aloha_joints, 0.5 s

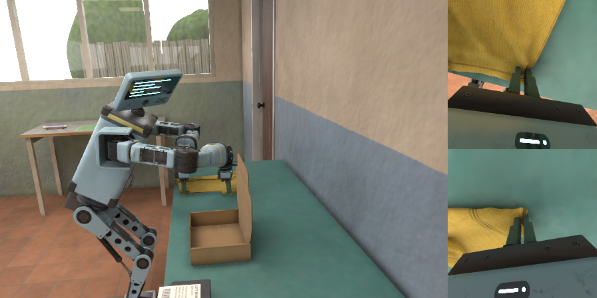R joints 115 32 -96 91 80 -79 73, 570 -155 16, 11 0 -99, -21 -98 -3, 7. L joints 113 -5 -97 100 -98 85 -68, 339 -108 14, 0 1 -100, 10 -99 -1, 9. Torso joints 368. Base. Camera 401 -1762 693, 9 96 -27, 99 -10 -3
[1.967, -0.092, -1.696, 1.746, -1.709, 1.489, -1.187, 0.08, 2.003, 0.555, -1.669, 1.582, 1.402, -1.371, 1.267, 0.07, 0.368, 0.000, 0.000, 0.000]

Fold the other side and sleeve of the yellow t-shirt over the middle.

[1.965, -0.074, -1.702, 1.767, -1.716, 1.484, -1.182, 0.03, 1.998, 0.539, -1.670, 1.572, 1.396, -1.368, 1.274, 0.02, 0.368, 0.000, 0.000, 0.000]
